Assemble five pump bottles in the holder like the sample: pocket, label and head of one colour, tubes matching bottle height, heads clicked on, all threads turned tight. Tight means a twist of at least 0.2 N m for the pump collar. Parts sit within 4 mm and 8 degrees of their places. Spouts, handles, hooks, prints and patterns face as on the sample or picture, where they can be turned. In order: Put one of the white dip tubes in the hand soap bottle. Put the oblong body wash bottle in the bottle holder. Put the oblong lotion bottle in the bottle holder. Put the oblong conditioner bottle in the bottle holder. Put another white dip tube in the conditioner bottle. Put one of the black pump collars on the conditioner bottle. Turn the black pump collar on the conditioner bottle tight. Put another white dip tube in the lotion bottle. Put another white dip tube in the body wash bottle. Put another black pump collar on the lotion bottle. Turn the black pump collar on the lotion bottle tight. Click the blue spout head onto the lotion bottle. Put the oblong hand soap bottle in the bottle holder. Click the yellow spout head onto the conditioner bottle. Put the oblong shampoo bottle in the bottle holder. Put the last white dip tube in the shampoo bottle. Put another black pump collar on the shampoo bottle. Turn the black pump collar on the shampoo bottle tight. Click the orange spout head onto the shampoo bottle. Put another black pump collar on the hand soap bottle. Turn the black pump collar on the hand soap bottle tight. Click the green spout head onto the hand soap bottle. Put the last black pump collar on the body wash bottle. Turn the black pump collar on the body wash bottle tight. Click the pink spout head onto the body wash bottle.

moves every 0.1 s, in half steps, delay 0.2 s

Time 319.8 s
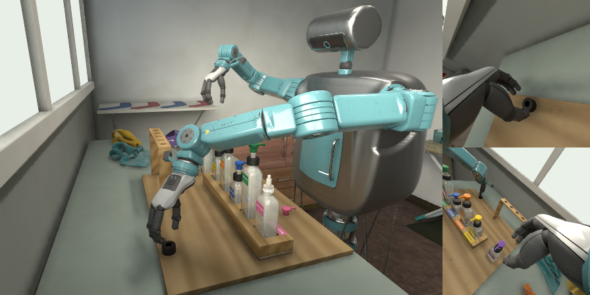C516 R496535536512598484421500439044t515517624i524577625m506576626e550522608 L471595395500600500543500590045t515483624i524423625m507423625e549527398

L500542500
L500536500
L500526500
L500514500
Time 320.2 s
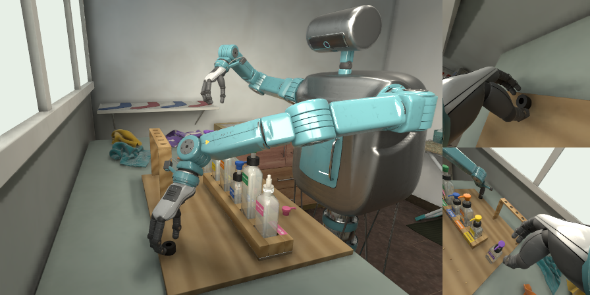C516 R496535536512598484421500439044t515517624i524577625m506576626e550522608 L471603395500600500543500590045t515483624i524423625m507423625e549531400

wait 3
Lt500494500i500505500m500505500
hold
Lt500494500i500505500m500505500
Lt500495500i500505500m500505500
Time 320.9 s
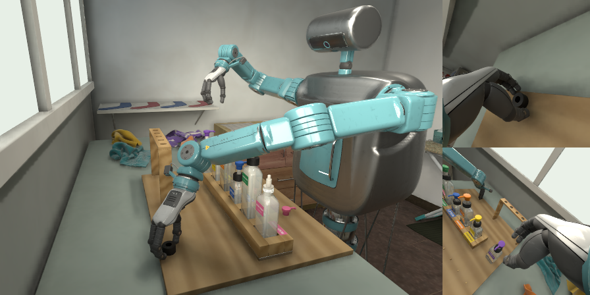C516 R496535536512598484421500439044t515517624i524577625m506576626e550522608 L471605395500600500543500590043t515483624i524424625m507424625e549533401

Lt500496500i500505500m500505500
Lt500496500i500505500m500505500
Lt500500499i500505500m500501500
Lt500499500i500501500m500501500
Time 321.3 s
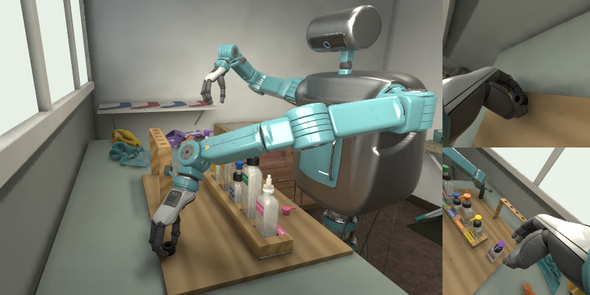C516 R496535536512598484421500439044t515517624i524577625m506576626e550522608 L471605395500600500543500590030t515476625i524431625m507431625e549533401

Lt501491498i499503499m500504498
Lt501483496i499505498m500507497
Lt501484496i499506498
hold
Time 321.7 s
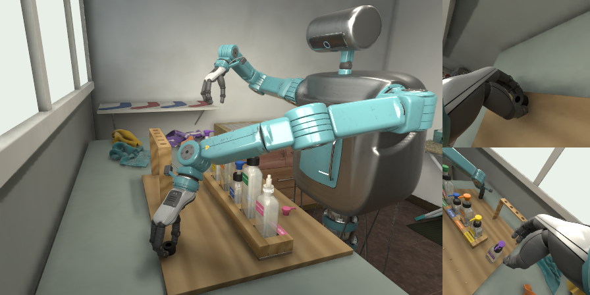C516 R496535536512598484421500439044t515517624i524577625m506576626e550522608 L471605395500600500543500590028t515476624i524433626m507432625e549533401

L500492500t501487497i499507499m499507498
L500478500
L514460503500496500500
L540442507500486500500e512442464
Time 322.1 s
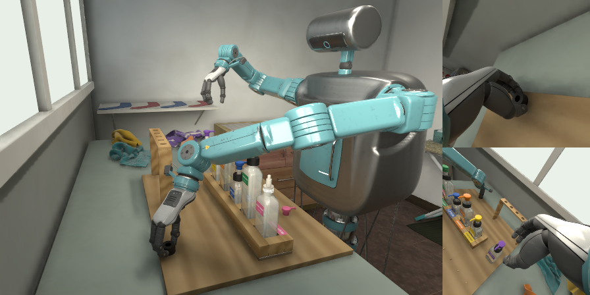C516 R496535536512598484421500439044t515517624i524577625m506576626e550522608 L471605395500600500543500590026t515474624i524433625m507433625e549533400

L563430509500478500500
L577426510500474500500t501484496i499507498m500507498
L583426512501472498500t501483495i499508497m500508497
L585428512501470498500t501481495i499509497m500509497
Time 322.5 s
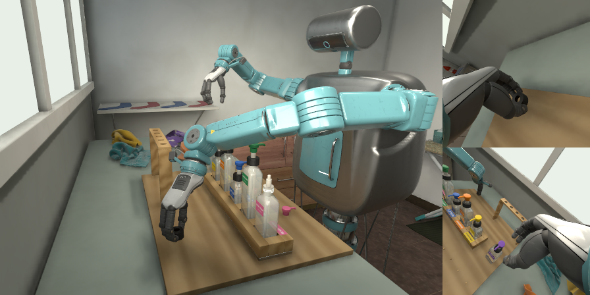C516 R496535536512598484421500439044t515517624i524577625m506576626e550522608 L478594396500600500535500594026t515474624i524433626m506433625e552523394

L585428512501470498500e529446470
L585428512501470498500e530446474
L585426512501470498500e533448478
L585426512501472498500e533442484
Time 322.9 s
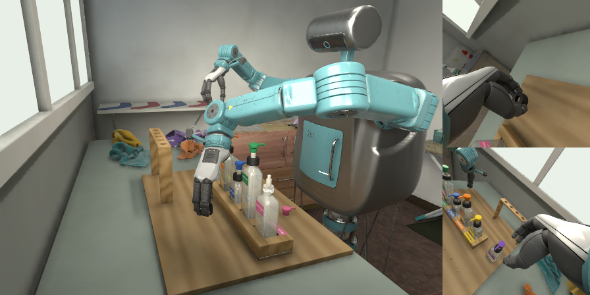C516 R496535536512598484421500439044t515517624i524577625m506576626e550522608 L495579398499600500515500599025t515474624i524434625m506433625e558511385

L585428512501472498500e537424496
L586428513501470498500e542412508
L585440512501466496500e542420513
L581454511501464496500e540432514
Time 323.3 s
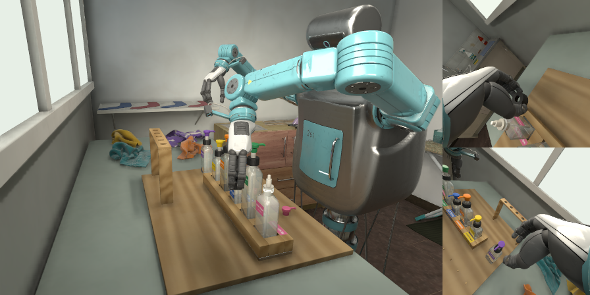C516 R496535536512598484421500439044t515517624i524577625m506576626e550522608 L512563401499600500495500600025t515474624i524434625m506433625e566498381

L564480510501468498500e525456513
L536510506501476498500e506486508
L512522502501486498500
hold
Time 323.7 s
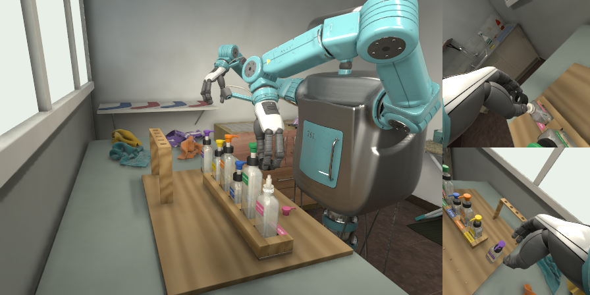C516 R496535536512598484421500439044t515517624i524577625m506576626e550522608 L529554403499600500472500596025t515474624i524434625m506433625e574484383

L500504500
hold
hold
L498510499
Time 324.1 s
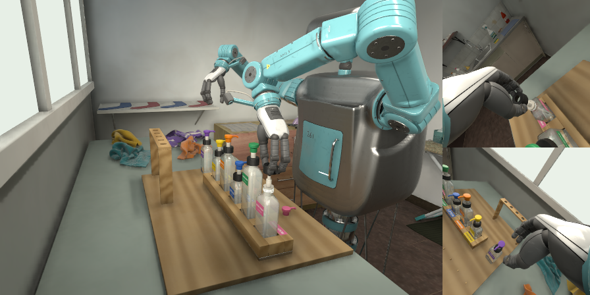C516 R496535536512598484421500439044t515517624i524577625m506576626e550522608 L530557403500600500466500594025t515474624i524434625m506433625e573484384

L498522499
L498534499
L498540499500502500500
L500534500500512500500
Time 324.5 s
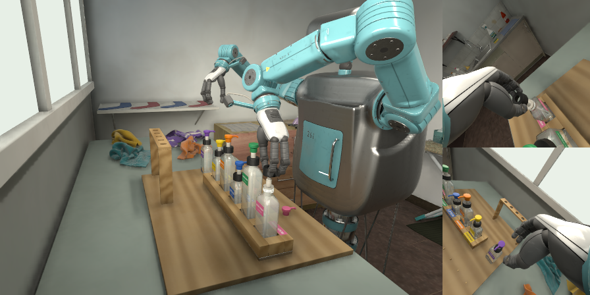C516 R496535536512598484421500439044t515517624i524577625m506576626e550522608 L530559403500600500466500594025t515474624i524434625m506433625e572485384

L500524500500524500500
L500516500500532500500
L500514500500534500500
L499512502500530500500
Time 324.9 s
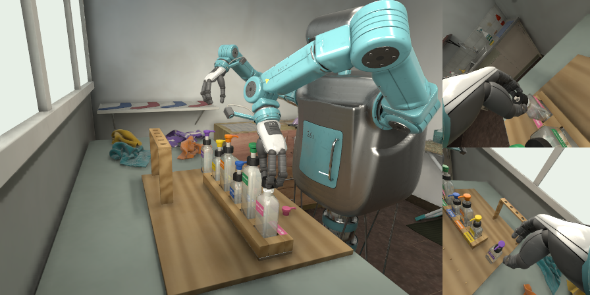C516 R496535536512598484421500439044t515517624i524577625m506576626e550522608 L530566403500600500475500597025t515474624i524434625m506433625e570488383

L500508500500522500500
L500504500500512500500
hold
hold
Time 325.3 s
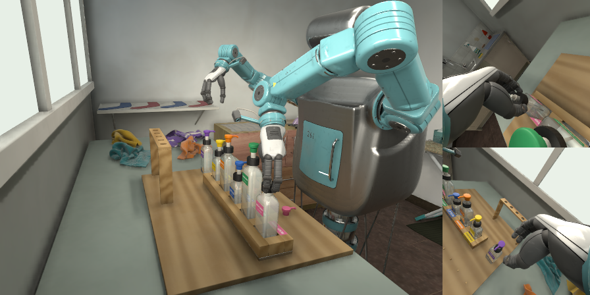C516 R496535536512598484421500439044t515517624i524577625m506576626e550522608 L530568404500600500496500600025t515474624i524434625m506433625e572489381

L500502500500530500500e514494490
L500502500500562500500
L501502498500586500500t500481495
L500502500500600500500
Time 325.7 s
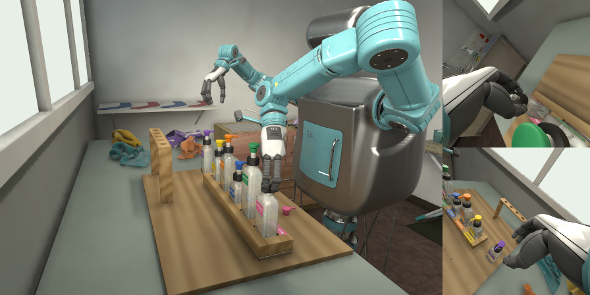C516 R496535537512598484421500439044t515517624i524577625m506576626e550522608 L530568404500600500505500600025t515474624i524434625m506433625e573489380

L500502500502608501500e582536423
L502502501502608501500e593560414
L502502501500608500500
L501502498500606500500
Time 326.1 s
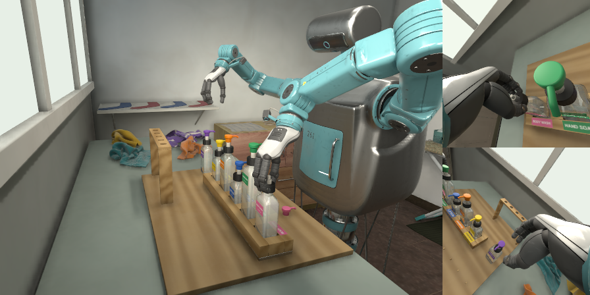C516 R496535537512598484421500439044t515517624i524577625m506576626e550522608 L530568404500600500567500574025t515474624i524434625m506433625e586491368

L498502499500598500500
L498502499502590501500
L501502498500586500500
L501502498500582500500e523528489
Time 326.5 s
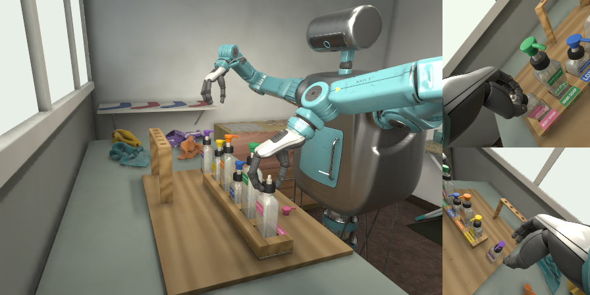C516 R496535536512598484421500439044t515517624i524577625m506576626e550522608 L530569404501600500600500508025t515474624i524434625m506433625e605503355

L498502499500580500500e506544487
L498502499500584500500e489552490
L501502498500588500500e472550495
L501502498500594500500
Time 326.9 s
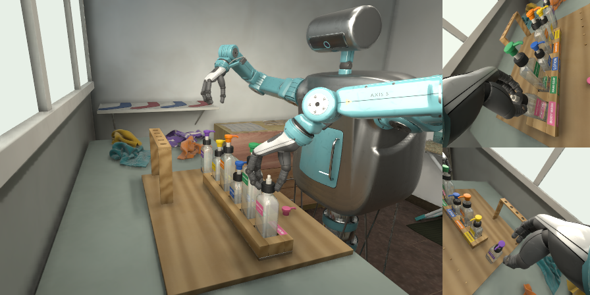C516 R496535536512598484421500439044t515517624i524577625m506576626e550522608 L530569404500600500587500451025t515474624i524434625m506433625e610510352

L500502500500602500500
L500502500500608500500
L499502502500610500500
L499502502498610499500e406502539
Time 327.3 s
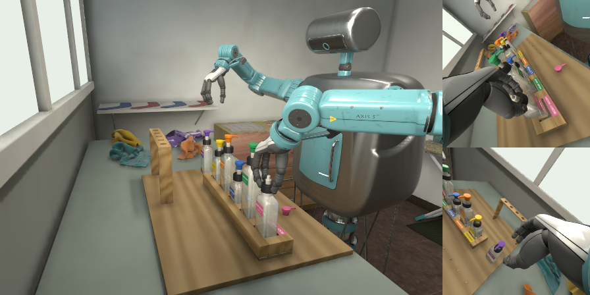C516 R496535536512598484421500439044t515517624i524577625m506576626e549523608 L530569403500600500538500408025t515474624i524434625m506433625e602517353

L500502500498608499500
L500502500498602499500e418496548
L500502500498592499500e431488546
L500502500496568499500
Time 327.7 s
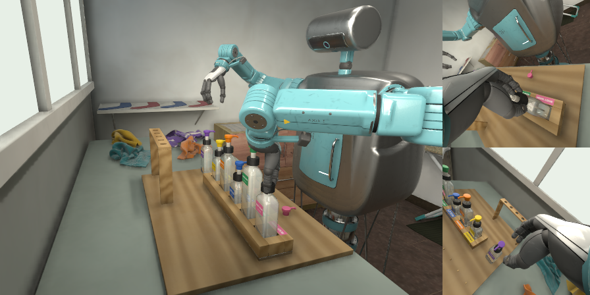C516 R496535536512598484421500439044t515517624i524577625m506576626e550522608 L530569404499600501462500407025t515474624i524434625m506433625e584519360

L500502500496534499500
L501502498498510499500
hold
hold
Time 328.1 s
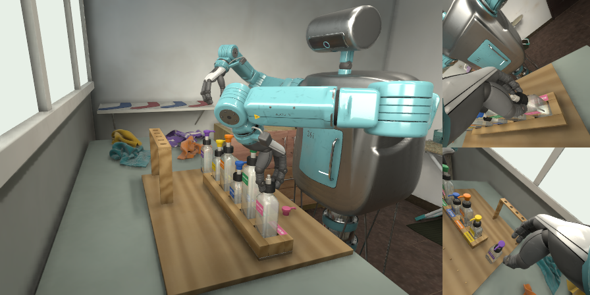C516 R496535537512598484421500439044t515517624i524577625m506576626e550522608 L530569404500600501424501435025t515474624i524434625m506433625e574518366

Lt500485496i498508498m500508497
L498502499499496502500t500494499i499503499m500503499
L498502499499486502500t500501500i500499500m500499500
L498502499500476500500t500501500
L500502500500454500500t500501500i500498500m500498500e526500479
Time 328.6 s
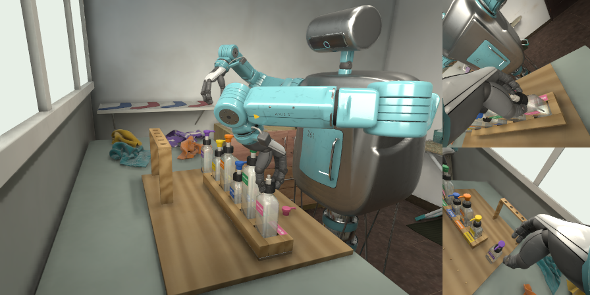C516 R496535536512598484421500439044t515517624i524577625m506576626e550522608 L530569404500600500424500435026t515474624i524434625m506433625e574518366

L500502500500432500500t500502500i500498500m500498500
L501500498500410500500t500505500i500494500m500495500e569494458
L501500498500394500500t501506500i500493500m500494500
L500498500500388500500t501504500i500495500m500496500
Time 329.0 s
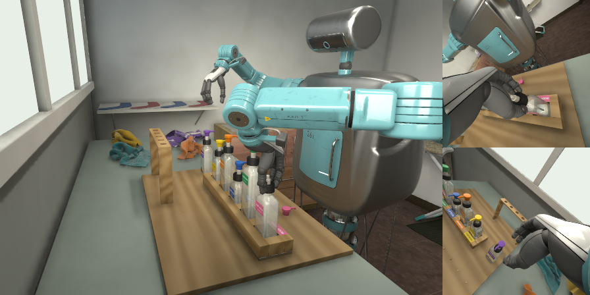C516 R496535537512598484421500439044t515517624i524577625m506576626e550522608 L530569404500600500448500415030t514476624i524431625m506430625e580518362

L500498500502388501500e592492466
L500498500502392501500
L500498500501398503500
L500500500502406501500
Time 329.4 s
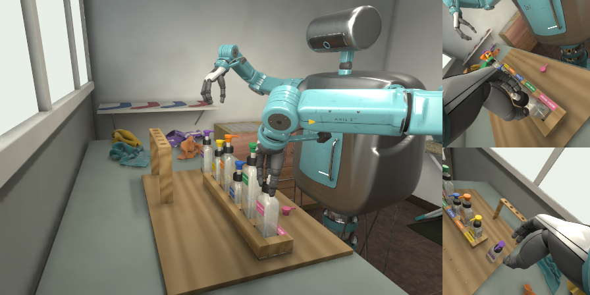C516 R496535536512598484421500439044t515517624i524577625m506576626e550522608 L530569403501600499523499403041t515481624i524425625m506425625e598517354

L499500502502412501500
L501500503500414500500e519484500
L502500501500414500500
L500500500500414500500
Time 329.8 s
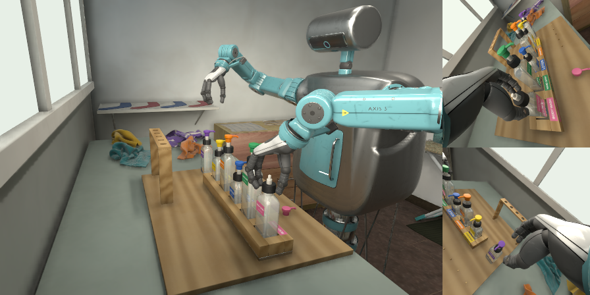C516 R496535536512598484421500439044t515517624i524577625m506576626e550522608 L530569403500600500580500440041t515481624i524425625m506425625e609515351

L498500499500408500500
L496498499500400500500
L496498501501392503500
L497500501499388502500e396464544
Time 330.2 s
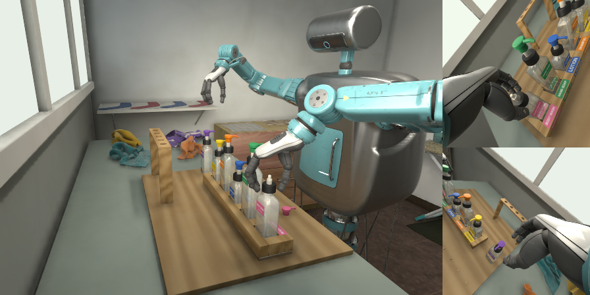C516 R496535536512598484421500439044t515517624i524577625m506576626e550522608 L530569403501600499600499498041t515481624i524425625m506425625e607511352

L498500499500386500500
L498500499500386500500e395476565
L500500500501386498500e408472570
L502500501499386497500e422456579
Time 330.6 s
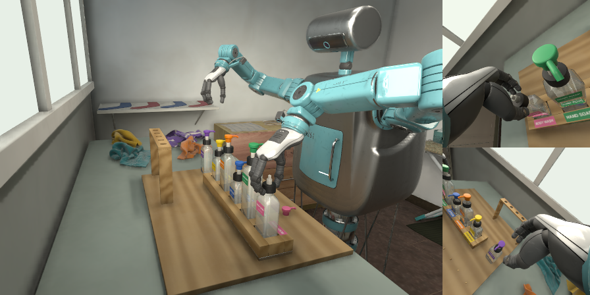C516 R496535536512598484421500439044t515517624i524577625m506576626e550522608 L530569403500600500572500569041t515481624i524425625m506425625e587505361

L502500501498390499500e441448577
L499500502498404499500e457456568
L500498500500426500500
L500498500500460500500
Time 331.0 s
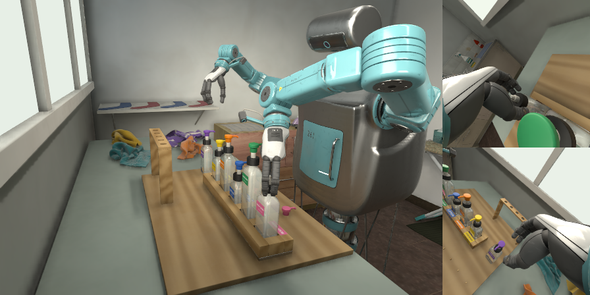C516 R496535536512598484421500439044t515517624i524577625m506576626e550522608 L530569403500600500499500600041t515481624i524425625m506425625e571497375

hold
hold
hold
L500502500500504500500t500494500i499504500m500505500
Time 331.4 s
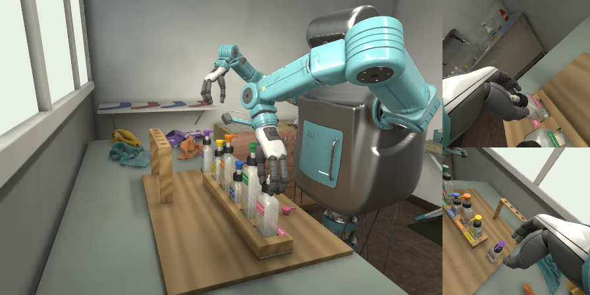C516 R496535536512598484421500439044t515517624i524577625m506576626e550522608 L530569403500600500466500594041t515481624i524425625m506425625e568495381

hold
L500500500500506500500t500494500i500504500m500505500e504492501
L500500500500508500500t500495500i500504500m500505500
L500500500500512500500t500496500i500504500m500505500
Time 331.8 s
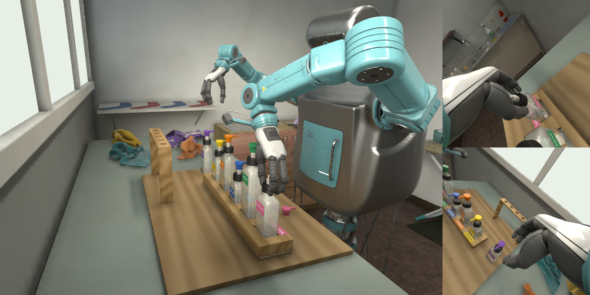C516 R496535536512598484421500439044t515517624i524577625m506576626e550522608 L530569403500600500467500594034t515478624i524428625m506429625e568495381

L500500500500518500500t500501500i500504500m501500500
L500500500500542500500i500504500
L500500500502566501500i500504500m500499499
L500500500502590501500t499498499i500499500m500501499e545492461
